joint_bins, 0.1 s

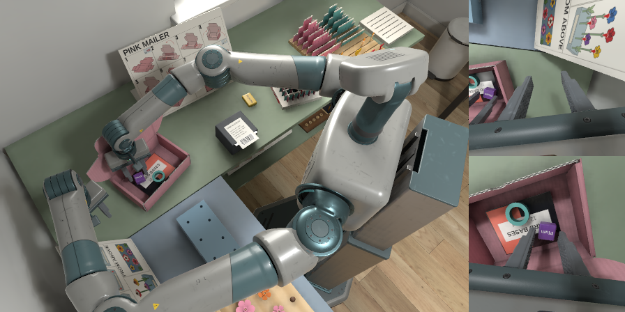R joints 88 -11 -108 54 -81 75 -78, 659 159 55, 0 0 -100, 60 80 0, 44. L joints 94 54 -96 94 -88 87 28, 632 376 162, 0 0 -100, 22 98 0, 55. Torso joints 684. Base. Camera 162 520 1185, 17 -44 -88, -91 -41 3

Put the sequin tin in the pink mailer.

134 135 130 140 129 130 132 94 128 128 128 128 128 128 128 109 128 128 128 128
